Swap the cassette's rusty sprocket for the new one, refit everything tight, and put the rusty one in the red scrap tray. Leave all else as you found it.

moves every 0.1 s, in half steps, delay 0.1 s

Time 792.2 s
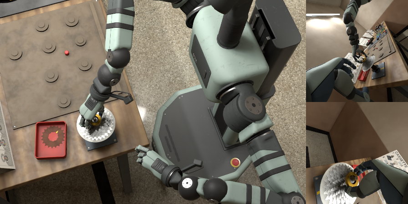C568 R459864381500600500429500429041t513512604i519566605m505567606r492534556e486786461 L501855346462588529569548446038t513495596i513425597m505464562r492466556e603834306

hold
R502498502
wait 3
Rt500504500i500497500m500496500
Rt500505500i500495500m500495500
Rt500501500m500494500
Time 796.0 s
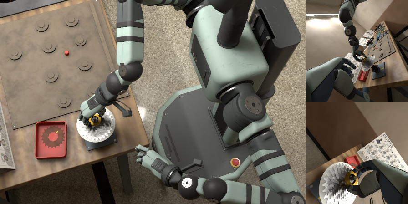C568 R459864382500600500407500463030t510517604i523561605m505559605r491536547e491784450 L501854346462588529569548446038t513495596i513425597m505464562r492466556e603834306

hold
R505498495500504500500
R505498495500512500500
R505498495498512498500t515543478
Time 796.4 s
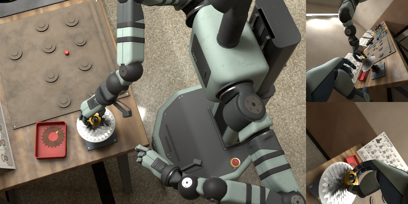C568 R459864382499600501406500465030t510517604i523561605m505559605r491536547e491784449 L501854346462588529570548446038t513495596i513425597m505464562r492466556e603834306

R505498495498506498500
Rt517543477i494474490
hold
hold
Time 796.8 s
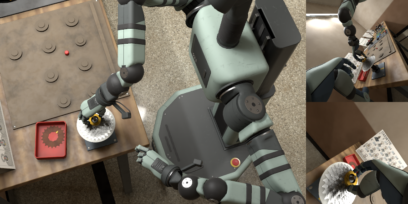C568 R458864383500600500405500469030t510517604i518561605m505559605r491536547e492785448 L501854346462588529570548446038t513495596i513425597m505464562r492466556e603834306

R507498491498506500500i501476492
R506498487498510500500
Rt503540480i503478493m500486494
hold
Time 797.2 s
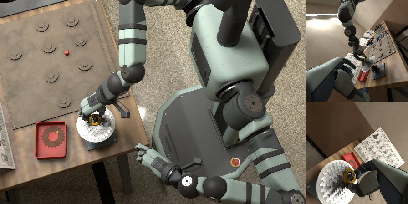C568 R458864385499600501404500474025t514519604i517561605m505553603r491536547e493785447 L501854347462588529569548446038t513495596i513425597m505464562r492466556e603834306

hold
Rt511536481i500477492m500488494
R506498499502500500500t510519491i499477492m499488495
R509496509502500502500t505513493m499484493
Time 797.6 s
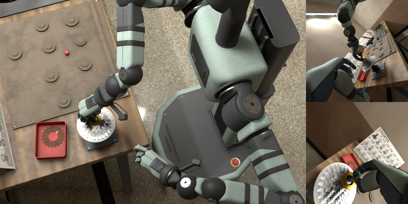C568 R456864383499600501403499475000t515552591i520552604m504546601r491536547e493785447 L500855346463588529570548446038t513495596i513425597m505464562r492466556e603834306

Rt502506499i496480493m500487495
Rt502504499i494479491
Rt502505499i496478491m501491496
Rt504507497i499478491m500489494
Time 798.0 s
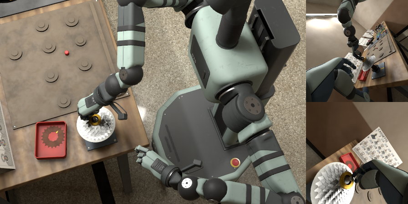C568 R456863384498600501403498475000t513555591i519550605m504540600r491536547e493784447 L501854346462588529570548446038t513495596i513425597m505464562r492466556e603834306

Rt503506497
Rt502506496
R502498500500500500500t501506495i495479489
Ri495480489
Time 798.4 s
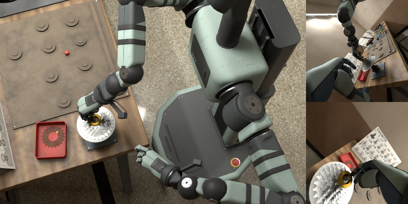C568 R455863385497600501403497477000t515555592i521548605m505538600r491536547e493784447 L501855346462588529570548446038t513495596i513425597m505464562r492466556e603834306

R506500501i496482490
Rt501505495i497483490m498494495
Rt501505496i499483490
Rt501504496m498496497
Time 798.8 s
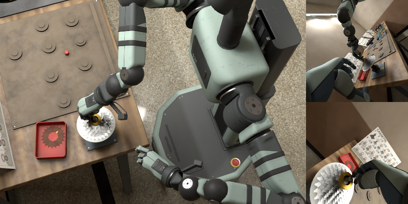C568 R456863384497600501403497476000t513554591i517548603m504534596r491536547e493784447 L501855346462588529570548446038t513495596i513425597m505464562r492466556e603834306

Rt502504497i501484490m499500500
Rt502503498i500485491m499503502
R502498502500500500500i502487492m499505502
Rt503502499i503489493m498505502
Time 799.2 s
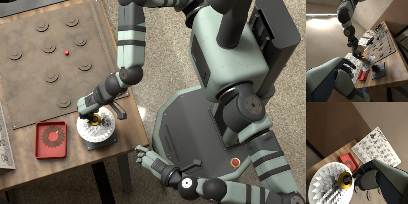C568 R455863384497600501403498476000t512553591i517546601m505533595r491536547e493784447 L501855346462588529570548446038t513495596i513425597m505464562r492466556e603834306

Ri501493495
R501500504i500502501m499500500
Rm500496499
hold
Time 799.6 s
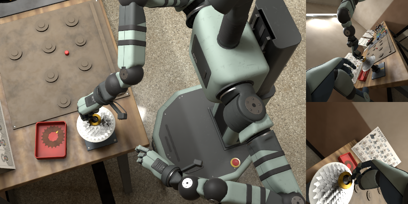C568 R455863384497600501403497477000t514555590i520539597m504537597r491536547e493784447 L501855346462588529570548446038t513495596i513425597m505464562r492466556e603834306

hold
Rt499500500i500498498
Rt498494503i500500499m499503501r500500501
Rt495478511i503514504m500516506r501499504
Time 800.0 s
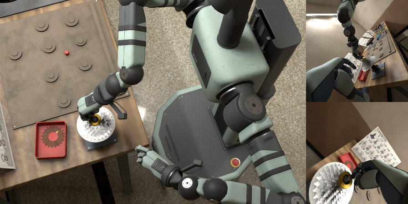C568 R456863384497600501403497476000t517554590i521540597m504533595r491536547e493784447 L501855346462588529569548446038t513495596i513425597m505464562r492466556e603834306

Rt494459516i504529507m500533510r501498507
Rt496453514i503532506m499530508r500500506
Ri500522503m500523504r500499505
Rt500474501i498509501m501510500
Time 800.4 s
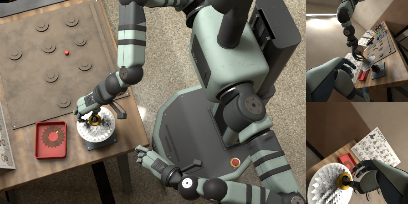C568 R455862384497600501403497477037t511519606i524571604m503566605r491535554e493784447 L501854346462588529569548446038t513495596i513425597m505464562r492466556e603834306

Rt501481499i498501501m502504500
Rt502491498i498499501
Rt501501499i498498500m501500500
Rt500506500
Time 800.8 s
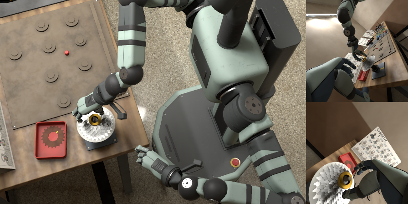C568 R455863384497600501403497476056t512503605i522572605m505570605r492534555e493784447 L501855346462588529570548446038t513495596i513425597m505464562r492466556e603834306

Ri499498500m500499500
Rt500504500
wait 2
Rt500502499i499499500
hold
Rt500503499
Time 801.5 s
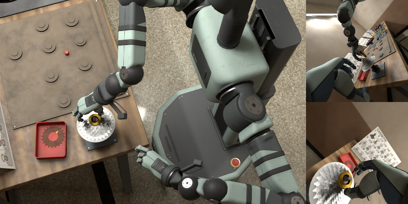C568 R456863384497600501403497476046t512510604i520569605m505569605r492534555e493784447 L501855346462588529570548446038t513495596i513425597m505464562r492466556e603834306

hold
Rt501502500
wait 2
R513482492497494494500
R522468488t501503500i500498500m501498500
R508472515500496498500t500505500i500495500m501495500
R490482548
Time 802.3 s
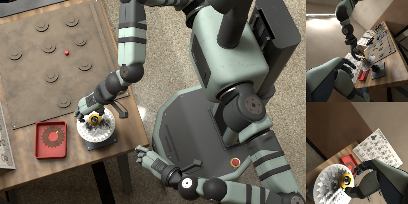C568 R458859383499600500404499474044t513512604i520568605m505568605r492534555e494781450 L501855346462588529570548446038t513495596i513425597m505464562r492466556e603834306

R472490577t499500500i500498500m500498500
R462498593t500510499i500495500m499495499r500500499
R461504597t500500501i500499500m500499500r500501500
R465512595500496500500t500503500i500498500m500498500r500501500e476510589
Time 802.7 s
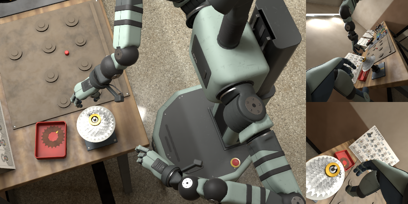C568 R451857400500600500404500473033t513518604i520563605m505563605r492534555e490779467 L501855346462588529569548446038t513495596i513425597m505464562r492466556e603834306

R466522593500480500500t500497500r500500501e473524606
R466532591500464500500t500499500e477538621
R466540591500456500500
R468546588500454500500m500501500
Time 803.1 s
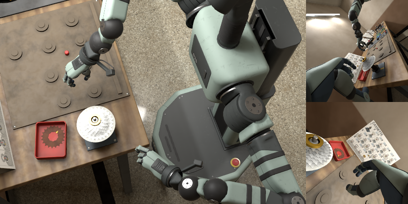C568 R445862417500600500409500459033t513517604i520563605m505562605r492534556e486784486 L501855346462588530570548446038t513495596i513425597m505464562r492466556e603834306

R467548586500452500500
R469548584500454500500
R467546584498454500500
R467546584498454500500
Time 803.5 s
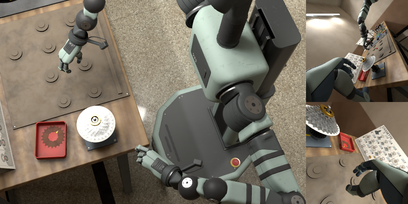C568 R437873436500600500428500431034t513516604i520562605m505563605r492534556e486797509 L501854346462588529569548446038t513495596i513425597m505464562r492466556e603834306

R469546584500456502500
R472542576500460502500
R477532560500466500500
R485522543500476500500
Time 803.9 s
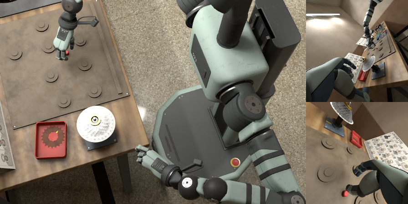C568 R429884455500600499457499410034t513516604i520562605m505563605r492534556e487807519 L501854346462588529570548446038t513495596i513425597m505464562r492466556e603834306

R494512523500488500500
hold
hold
hold
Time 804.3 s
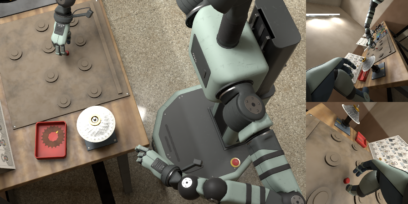C568 R428887460500600499465500406034t513516604i520562605m505563605r492534556e487808519 L501854346462588529570548446038t513495596i513425597m505464562r492466556e603834306

hold
hold
R502498498
hold
hold
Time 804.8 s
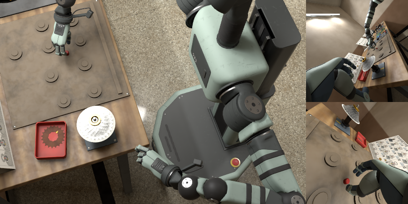C568 R428886459500600499465500406034t513516604i520562605m505563605r492534556e487808519 L501854346462588529570548446038t513495596i513425597m505464562r492466556e603834306

hold
R500514500
R500530498
R502532500
R502526500e492520499
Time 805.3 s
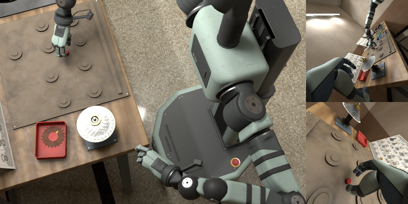C568 R428891459501600499465500406034t513516604i520562605m505563605r492534556e485810518 L501854346462588529570548446038t513495596i513425597m505464562r492466556e603834306

R502520502
R502514502
R502506502
hold
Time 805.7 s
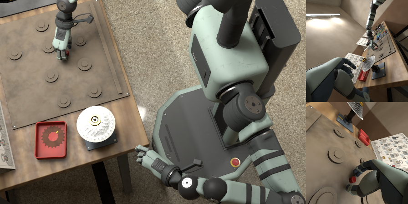C568 R428895459500600499465500406034t513516604i520562605m505563605r492534556e484812518 L501854346462588529570548446038t513495596i513425597m505464562r492466556e603834306

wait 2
Rt500503500i500498500m500497500
Rt500505500i500496500m500495500
Rt500505500
Rt500504500i500496500m500495500
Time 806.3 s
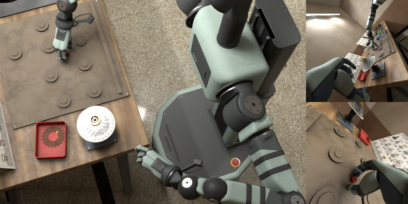C568 R428895459500600499465500406028t513519604i520560605m505560605r492534556e484812518 L501855346462588529570548446038t513495596i513425597m505464562r492466556e603834306

Rt500504500i500496500m500495500
Rt500504500i500496500m500495500
Rt500504500i500496500m500495500
Rt500504500i500496500m500495500
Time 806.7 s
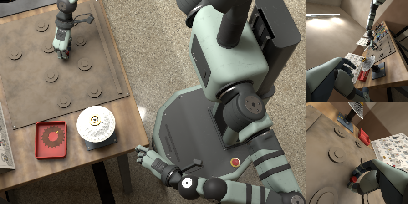C568 R428895459500600499465500406019t513523604i520556605m505555605r492534556e484812518 L501855346462588529570548446038t513495596i513425597m505464562r492466556e603834306

Rt500504500i500496500m500495500
Rt500504500i500496500m500495500
Rt500499500i500496500m500500499
Ri500496500m500501499
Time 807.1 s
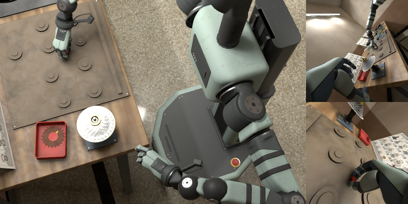C568 R428895459500600499465500406012t513526605i520551605m506550606r492534556e484812518 L501854346462588529570548446038t513495596i513425597m505464562r492466556e603834306

Ri500496500
Ri500495500
Rt500506499i500499500m500499500
Rt501511497i499498499m500496499r500500498
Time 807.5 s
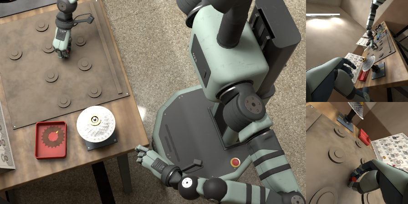C568 R428895459500600499465500406012t513524605i520547606m505551605r492534556e484812518 L501855346462588529570548446038t513495596i513425597m505464562r492466556e603834306

hold
Ri499496498r500500497
Rt501509498i499495498m499495498
Rt501510497i499494497m499494497r500500498
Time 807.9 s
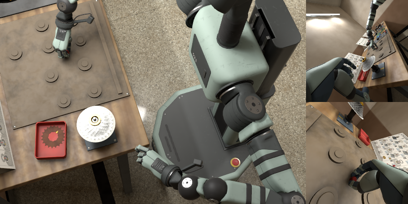C568 R428895459500600499465500406009t513528604i520548605m506551605r492534554e484812518 L501854346462588529570548446038t513495596i513425597m505464562r492466556e603834306

Ri499495498r500500498
Rt501511496i499495498m500494497r500500498
Rm500494498r500500498
R502490500
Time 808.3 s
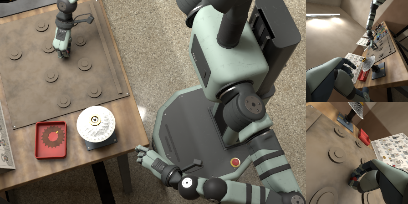C568 R428895459500600499465500406008t513528604i520547605m505550605r492534551e484812518 L501855346462588529570548446038t513495596i513425597m505464562r492466556e603834306

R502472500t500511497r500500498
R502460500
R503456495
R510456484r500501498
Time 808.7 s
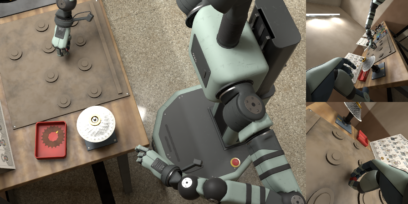C568 R428890459500600499465500406008t513528604i520547605m505551605r492534549e486810519 L501855346462588529570548446038t513495596i513425597m505464562r492466556e603834306

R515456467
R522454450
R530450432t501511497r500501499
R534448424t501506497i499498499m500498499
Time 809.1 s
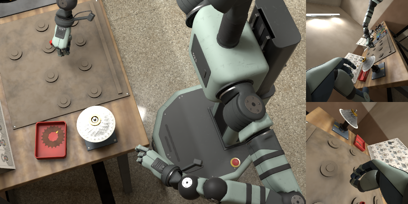C568 R431880452500600499465499406000t513535602i519544603m505546603r492535547e487805517 L501854346462588529570548446038t513495596i513425597m505464562r492466556e603834306

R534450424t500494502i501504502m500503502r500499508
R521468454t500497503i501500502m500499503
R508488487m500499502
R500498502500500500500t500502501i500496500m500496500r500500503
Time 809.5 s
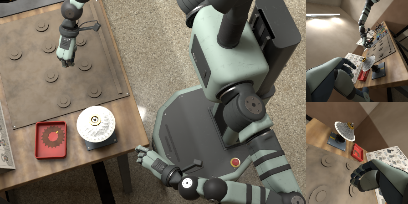C568 R437871437500600500465500406000t513533604i520546606m505546605r492534554e486798511 L501855346462588529570548446038t513495596i513425597m505464562r492466556e603834306

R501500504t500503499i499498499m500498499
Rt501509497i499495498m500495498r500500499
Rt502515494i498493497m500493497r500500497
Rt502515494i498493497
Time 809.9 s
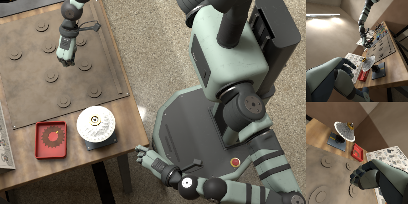C568 R437871437500600500465500406000t513535604i520543605m505543605r492534555e486798511 L501855346462588529570548446038t513495596i513425597m505464562r492466556e603834306

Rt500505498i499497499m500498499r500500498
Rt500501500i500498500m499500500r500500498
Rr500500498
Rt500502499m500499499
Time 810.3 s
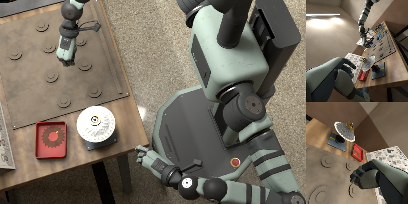C568 R437871437500600500465500406000t513536604i520543605m505542605r492534552e486798511 L501855346462588529570548446038t513495596i513425597m505464562r492466556e603834306

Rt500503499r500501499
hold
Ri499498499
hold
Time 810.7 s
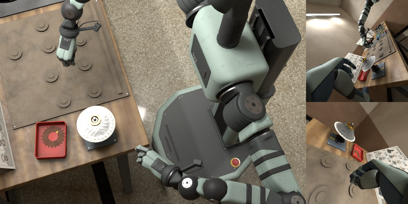C568 R437871437500600500465500406000t513536604i520542605m505542604r492535550e486798511 L501855346462588529570548446038t513495596i513425597m505464562r492466556e603834306

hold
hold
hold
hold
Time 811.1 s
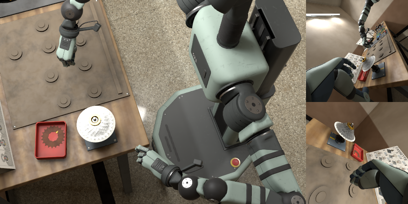C568 R437871437500600500465500406000t513536604i520542605m505542604r492535550e486798511 L501855346462588529570548446038t513495596i513425597m505464562r492466556e603834306

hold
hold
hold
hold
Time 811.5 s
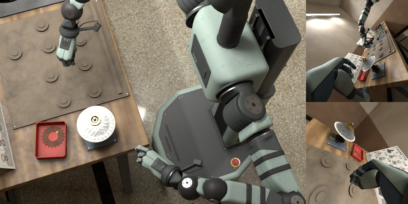C568 R437871437500600500465500406000t513536604i520542605m505542604r492535550e486798511 L501855346462588529570548446038t513495596i513425597m505464562r492466556e603834306

hold
R506486513500516500500t500502499i500499500m500499500r500500501 L502472502
R512474526500534500500t500494500i501507501m500508501r500499502 L502442502
R520464537500546500500t500483501i501516501m501517501r500499504 L503422504
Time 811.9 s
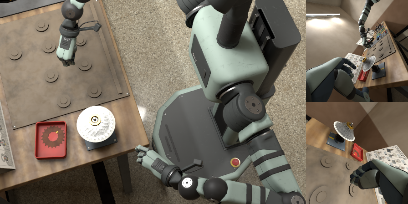C568 R437869438500600500457500410000t513536604i520543606m505543605r492535551e489797514 L501850346462588529570548446038t513495596i513425597m505464562r492466556e602833306

R521458543500554500500t500478500i500520500m501520500r500499504 L501416504
R520454545500560500500t500482500i500517499m500516500 L500426502
R520454545502562500500i499510499m499509500 L502446500
R522452545502562500500 L502470500
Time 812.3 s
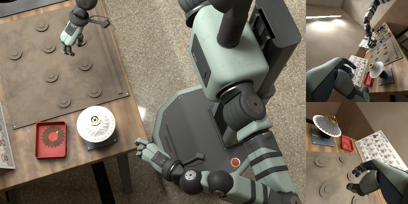C568 R441861447500600499428500431032t513517605i521561606m506562605r492534555e495794520 L501836346462588529570548446038t513495596i513425597m505464562r492466556e598830304

R521452543502562500500
R519454543502558500500e525466490 L502498502
R519458540500554500500
R515468532500544500500
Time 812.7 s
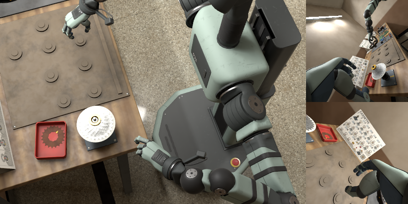C568 R445850457500600500403500475040t513513604i520565605m505565605r492534555e504785519 L501832346462588529570548446038t513495596i513425597m505464562r492466556e596829304

R510476525502532500500
R506486513502516500500
hold
R502500502500500500500
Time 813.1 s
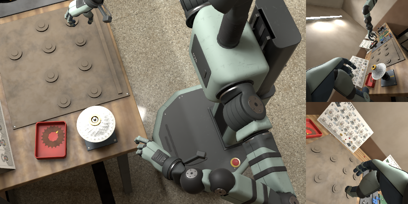C568 R447845461500600500400500495040t513513604i520565605m505565605r492534555e505781517 L501832346462588529570548446038t513495596i513425597m505464562r492466556e596829304

hold
hold
B502496502
B506488504
R499500504 B510480507
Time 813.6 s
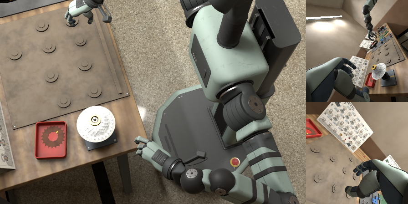C568 R447845461500600500400500494040t513513604i520565605m505565605r492534555e505782517 L501832346462588529570548447038t513495596i513425597m505464562r492466556e596829304

B513472510
B517464513
B520458515
B523453517
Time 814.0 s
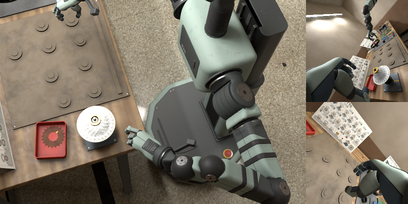C568 R433846469500600500400500490040t513513604i520565605m505565605r492534555e488782528 L492832357461588528572548449038t513495596i513425597m505464562r492466556e588829318

B526448519
B527444521
B529441522
B530439522
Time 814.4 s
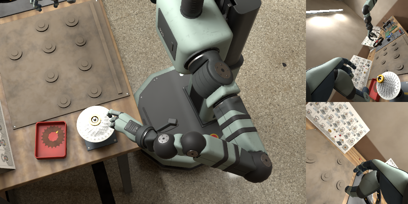C568 R412846479500600500401500484040t513513604i520565605m505565605r492534555e463782541 L477832371459588525575548454038t513495596i513425597m505464562r492466556e576829339

B530438522
B530439522
B529441522
B527444521
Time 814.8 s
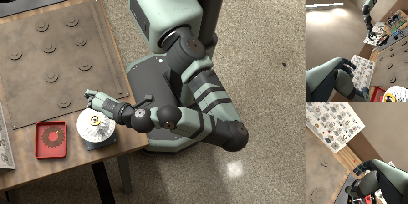C568 R387846490500600500403500477040t513513604i520565605m505565605r492534555e435781555 L460832386458588522578548459038t513495596i513425597m505464562r492466556e561829360

B525448519
B523453517
B521458515
B517465513
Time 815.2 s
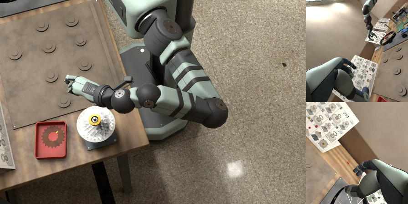C568 R368846496500600500404500472040t513513604i520565605m505565605r492534555e412782564 L446832397457588520580548463038t513495596i513425597m505464562r492466556e549829376

B513472510
B509480507
B506488504
hold
